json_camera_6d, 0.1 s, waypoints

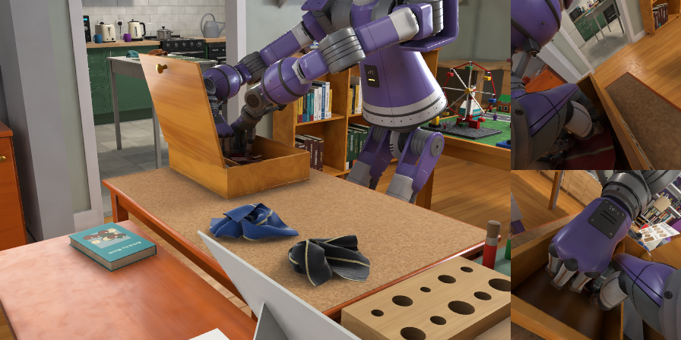R -95 -38 1562, 0 95 30, 57 25 -79, 0, tips 15 37 124, 23 50 126, 4 52 125, -13 47 122. L -33 -52 1603, 0 96 30, 57 24 -79, 0, tips 15 -37 125, 21 -53 126, 6 -51 126, -12 -47 122. Base. Camera 1239, -1 -95 -30
{"right": {"position": [-0.095, -0.038, 1.562], "rotation": [0.824, -0.174, 0.539, 0.567, 0.247, -0.786], "gripper": 0.000, "thumb": [0.015, 0.037, 0.124], "index": [0.023, 0.050, 0.126], "middle": [0.004, 0.052, 0.125], "ring": [-0.013, 0.047, 0.122]}, "left": {"position": [-0.033, -0.052, 1.603], "rotation": [0.824, -0.170, 0.540, 0.566, 0.242, -0.788], "gripper": 0.000, "thumb": [0.015, -0.037, 0.125], "index": [0.021, -0.053, 0.126], "middle": [0.006, -0.051, 0.126], "ring": [-0.012, -0.047, 0.122]}, "base": [0.000, 0.000, 0.000]}

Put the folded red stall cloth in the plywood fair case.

{"right": {"position": [-0.097, -0.040, 1.565], "rotation": [0.825, -0.173, 0.539, 0.566, 0.247, -0.787], "gripper": 0.000, "thumb": [0.015, 0.036, 0.123], "index": [0.021, 0.060, 0.126], "middle": [0.004, 0.061, 0.125], "ring": [-0.013, 0.060, 0.122]}, "left": {"position": [-0.035, -0.053, 1.605], "rotation": [0.829, -0.168, 0.534, 0.559, 0.245, -0.792], "gripper": 0.000, "thumb": [0.016, -0.037, 0.123], "index": [0.021, -0.060, 0.125], "middle": [0.004, -0.059, 0.125], "ring": [-0.013, -0.062, 0.123]}, "base": [0.000, 0.000, 0.000]}
